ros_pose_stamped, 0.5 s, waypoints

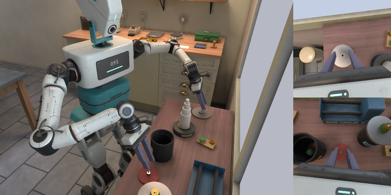R 505 -147 89, 41 8 -91, 20 -98 0, 34. L 454 423 70, 38 17 -91, 40 -91 0, 52. Base. Camera 888 -587 779, -57 63 -53, 74 67 0
right_pose: {position: {x: 0.5055, y: -0.1467, z: 0.0888}, orientation: {x: -0.972, y: -0.099, z: -0.211, w: 0.022}}
right_gripper: {position: 0.0343}
left_pose: {position: {x: 0.4540, y: 0.4225, z: 0.0701}, orientation: {x: -0.957, y: -0.202, z: -0.205, w: 0.043}}
left_gripper: {position: 0.0520}
base: {forward: 0.0000, left: 0.0000, turn_left: 0.000}

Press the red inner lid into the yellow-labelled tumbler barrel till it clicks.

right_pose: {position: {x: 0.5054, y: -0.1466, z: 0.0436}, orientation: {x: -0.972, y: -0.099, z: -0.211, w: 0.022}}
left_pose: {position: {x: 0.4541, y: 0.4224, z: 0.0701}, orientation: {x: -0.957, y: -0.202, z: -0.205, w: 0.043}}
base: {forward: -0.0001, left: 0.0000, turn_left: 0.000}
